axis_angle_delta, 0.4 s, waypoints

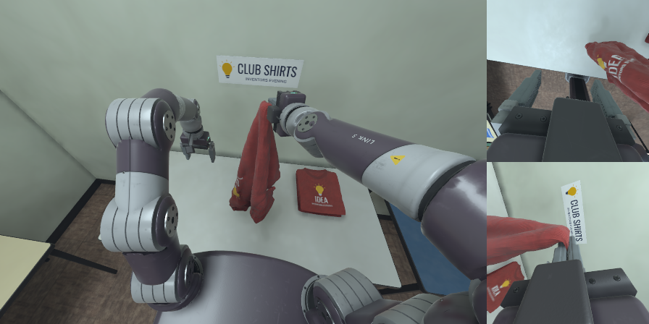R 473 -6 807, 89 34 -31, 32 2 95, 6. L 477 257 536, 0 0 -100, 0 -100 0, 94. Base. Camera 19 12 1088, 64 9 -77, 15 -99 0

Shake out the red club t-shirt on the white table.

right position: 0.0 0.0 -1.6; rotation: 0.80 -0.57 0.18 0.2; gripper: 0.4
left position: 0.0 0.0 0.0
base: 0.0 0.0 0.0
